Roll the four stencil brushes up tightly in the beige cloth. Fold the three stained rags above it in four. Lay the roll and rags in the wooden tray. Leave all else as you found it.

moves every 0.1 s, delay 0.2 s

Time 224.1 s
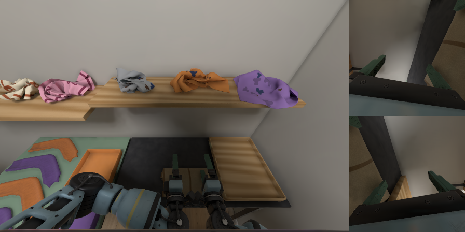C542 R535631313501515599501401515109e602620221 L503631313500514599500599486110e429606278 E500542

hold
R500501500 L500501500
L500502500
R500501500 L500502500
R500501500 L500502500
R500501500 L500502500
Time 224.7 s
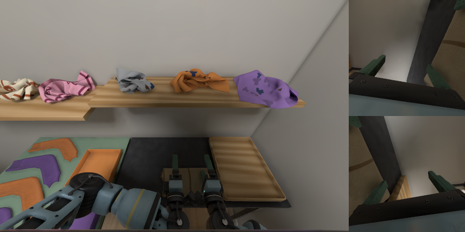C542 R535631313501515599500401515109e602620221 L502631313500514599500599486110e429606278 E500542

R500501500 L500502500
R500501500
R500501500 L500502500
R500501500
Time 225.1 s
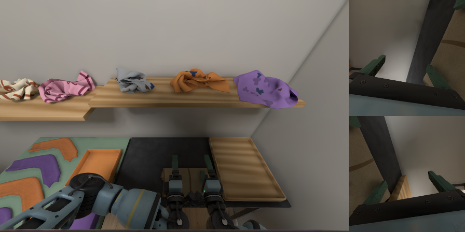C542 R535631313501515599500401515109e602620221 L502632313500514599500599486110e429606277 E500542

R500501500 L500502499
R500501500 L500501500
R500501502 L500502502
R500501505 L500502505
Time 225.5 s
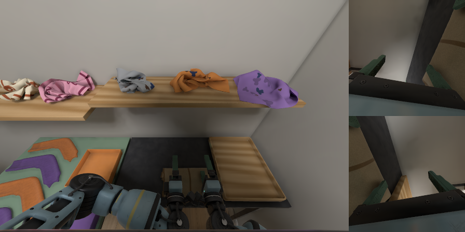C542 R535632313501515599500401515109e602620221 L502633313500514599500599486110e429607277 E500542

R500501506 L500502506
R501501506 L500501506
R501501506 L500501506
R500501506 L500501506
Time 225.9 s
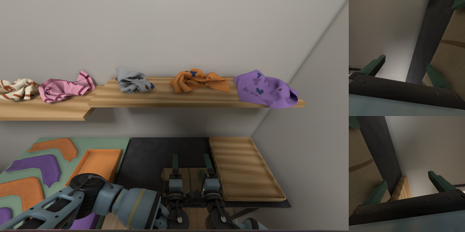C542 R535632315501515599500401515109e602620222 L503634315500514599500599486110e429607277 E500542

R499501506 L500502506
R500501506 L500502506
R500502505 L500502506
R500502505 L500502505
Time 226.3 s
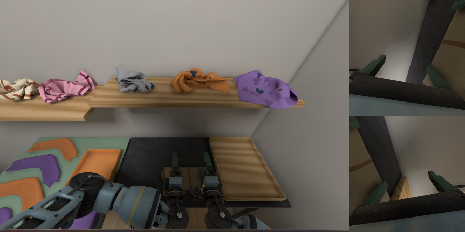C542 R535633318501515599500401515109e601620223 L503634318500514599500599486109e429606278 E500542

R500501506 L499502505
R500501506 L499502506
R500501506 L499502506
R500501506 L499501506
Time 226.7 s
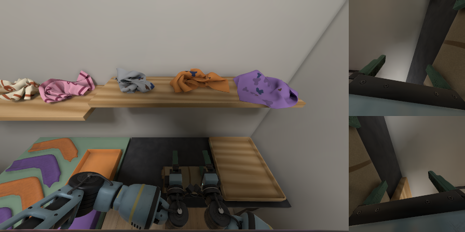C542 R535633320501515599500401515109e600621225 L503634320500514599501599486109e429606278 E500542

R500501506 L500501505
R500501506 L500501506
R500501506 L500501506
R500501506 L499502506
